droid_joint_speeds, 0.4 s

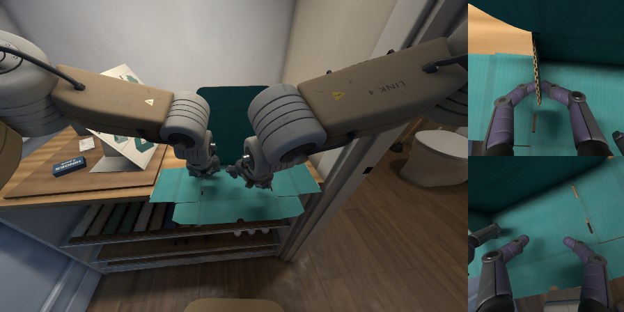R joints 124 -2 -106 107 -70 -7 -52, 435 -32 51, 50 9 -86, -26 -93 -25, 57, tips 0 -37 146, 0 37 146. L joints 118 2 -114 96 -69 -7 -75, 494 98 16, 48 5 -88, 19 -98 6, 0, tips 0 -3 142, 0 -17 142. Torso joints 356. Base. Head 1 40. Camera 120 1 414, 76 1 -65, 2 -100 0

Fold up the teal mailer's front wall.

[-0.02, 0.12, 0.25, 0.31, -0.01, 0.09, 1.54, 0.55, 0.000, 0.000, 0.000, 0.000, 0.000, 0.000, 0.00, 0.00, 0.00, 0.00, 0.00, 0.00, 0.00, 1.00, 0.000, 0.000, 0.000, 0.000, 0.000, 0.000, 0.001, 0.000, 0.000, 0.000, 0.00, 0.00]
